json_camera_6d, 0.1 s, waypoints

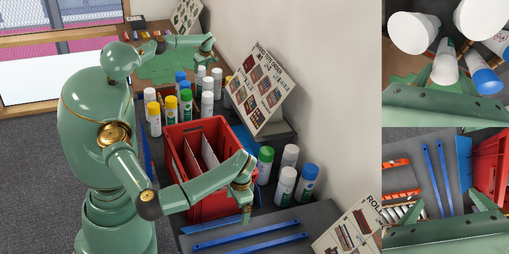R 155 271 1181, 2 77 64, -31 -60 73, 110. L 60 -338 2066, -13 63 76, -83 35 -43, 63. Base. Camera 1264, 1 -77 -64
{"right": {"position": [0.155, 0.271, 1.181], "rotation": [-0.950, 0.211, -0.232, -0.313, -0.603, 0.733], "gripper": 0.110}, "left": {"position": [0.060, -0.338, 2.066], "rotation": [0.538, 0.691, -0.483, -0.833, 0.348, -0.430], "gripper": 0.063}, "base": [0.000, 0.000, 0.000]}

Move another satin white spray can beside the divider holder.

{"right": {"position": [0.153, 0.272, 1.181], "rotation": [-0.950, 0.212, -0.231, -0.313, -0.603, 0.733], "gripper": 0.110}, "left": {"position": [0.060, -0.327, 2.075], "rotation": [0.536, 0.695, -0.479, -0.834, 0.347, -0.430], "gripper": 0.053}, "base": [0.000, 0.000, 0.000]}
